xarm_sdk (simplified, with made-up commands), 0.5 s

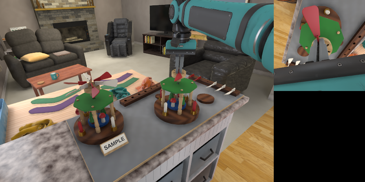R 503 -295 1104, -1 0 -100, 86 51 -1, 3. Camera 177 256 1350, 64 -60 -48, -70 -71 -5
arm.set_servo_cartesian([502.5, -294.5, 1104.1, -179.6, -0.1, 120.5])
arm.set_gripper_position(22)

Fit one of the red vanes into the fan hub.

arm.set_servo_cartesian([502.1, -294.4, 1092.2, -179.6, 0.2, 120.5])
arm.set_gripper_position(3)
